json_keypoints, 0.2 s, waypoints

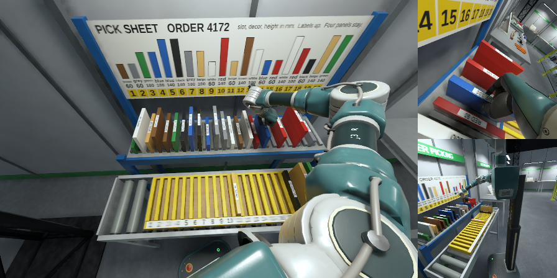R 493 -538 998, 10 -4 -99, -40 -92 0, 2, tips 15 35 124, 15 61 125, 7 44 71, -10 40 63, -21 40 57. Base. Head -26 52. Camera 122 -40 1580, 55 -27 -79, -44 -90 0
{"arm": {"points": [480.8, -533.4, 1117.1, 497.5, -527.8, 997.9, 488.6, -548.3, 997.8], "thumb": [15.4, 35.4, 123.9], "index": [15.4, 61.5, 125.1], "middle": [6.6, 44.1, 71.1], "ring": [-9.7, 40.0, 63.2], "little": [-20.9, 39.6, 56.7]}, "base": [0.0, 0.0, 0.000], "head": [-0.455, 0.909]}

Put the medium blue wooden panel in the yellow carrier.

{"arm": {"points": [461.4, -524.9, 1144.3, 476.9, -520.0, 1025.0, 468.9, -538.4, 1024.9], "thumb": [20.3, 70.9, 104.5], "index": [23.4, 24.2, 104.3], "middle": [6.6, 44.1, 68.8], "ring": [-9.8, 40.1, 60.9], "little": [-20.9, 39.6, 54.7]}, "base": [0.0, -0.1, 0.000], "head": [-0.452, 0.907]}
